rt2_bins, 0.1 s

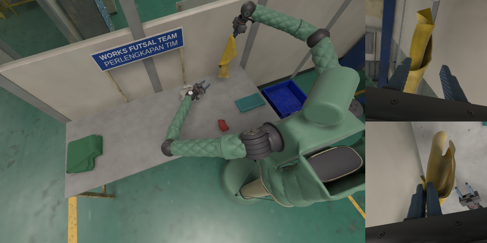R 894 -70 1358, 21 15 -97, -98 -2 -22, 4. L 799 181 1043, 44 -89 -10, 90 44 0, 50. Base. Camera -75 601 2160, 46 -7 -88, -33 -94 -9

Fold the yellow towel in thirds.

0 128 128 128 128 128 128 255 128 128 128 128 128 128 139 128 128 128
